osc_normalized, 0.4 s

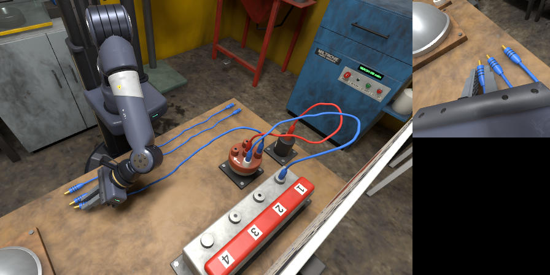R 466 -313 24, -28 -77 -58, -94 34 0, 14. Base. Camera 886 -295 661, -47 48 -74, 66 75 7

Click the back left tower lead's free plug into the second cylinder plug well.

[0.053, 0.078, 0.261, -0.003, -0.254, 0.067, 0.99, 0.000, 0.000, 0.000]
